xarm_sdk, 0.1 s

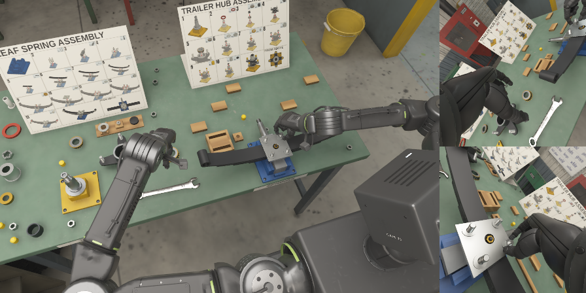R 480 -53 112, 5 4 -100, 86 51 7, 8, tips 13 25 105, 13 54 106, 6 38 61, -8 35 55, -18 34 50. L 452 310 233, 0 0 -100, -90 43 0, 45, tips 13 0 104, 13 -79 106, 6 -37 62, -8 -34 55, -18 -33 50. Base. Camera 41 323 988, 45 -17 -88, -30 -95 3
right.set_servo_cartesian([480.2, -53.4, 111.9, 176.1, -0.3, 121.0])
right.set_gripper_position(82)
right.move_thumb(12.8, 25.4, 104.9)
right.move_index(12.5, 54.1, 105.8)
right.move_middle(5.7, 37.5, 61.4)
right.move_ring(-8.0, 35.3, 55.2)
right.move_little(-17.6, 33.5, 49.8)
left.set_servo_cartesian([452.3, 310.0, 233.4, 179.9, -0.3, -115.3])
left.set_gripper_position(475)
left.move_thumb(12.8, 0.0, 104.4)
left.move_index(12.7, -78.7, 105.5)
left.move_middle(5.6, -36.5, 62.0)
left.move_ring(-8.0, -33.6, 55.1)
left.move_little(-17.7, -33.2, 49.7)
base.move(0.0, 0.0, 0.0)

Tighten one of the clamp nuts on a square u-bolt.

right.set_servo_cartesian([480.2, -53.4, 112.0, 176.2, -0.3, 121.0])
right.set_gripper_position(123)
right.move_thumb(8.8, 22.4, 105.0)
right.move_index(15.5, 57.1, 105.8)
right.move_middle(5.7, 37.5, 60.5)
right.move_ring(-8.0, 35.3, 55.4)
right.move_little(-17.4, 33.5, 49.9)
left.set_servo_cartesian([452.3, 310.3, 233.3, 179.9, -0.3, -115.3])
left.set_gripper_position(472)
left.move_thumb(12.8, -0.1, 104.4)
left.move_index(12.7, -78.9, 105.5)
left.move_middle(5.6, -36.4, 61.3)
left.move_ring(-8.1, -33.6, 54.4)
left.move_little(-17.5, -33.2, 49.8)
base.move(0.0, 0.1, 0.0)
